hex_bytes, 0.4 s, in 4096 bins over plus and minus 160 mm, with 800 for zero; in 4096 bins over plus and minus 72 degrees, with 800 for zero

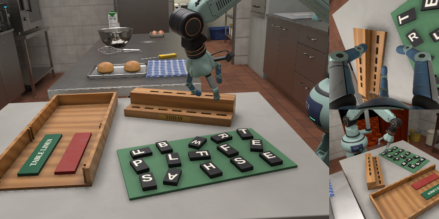R 135 329 969, 32 89 33, -63 46 -63, 70, tips 0 -50 146, 34 20 147, -34 20 147. Base. Camera 481, -2 37 93, 100 4 0

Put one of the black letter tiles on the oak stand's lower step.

7FB81180B800800800A7780088C8017D17E47FA82E7E47FA800800800
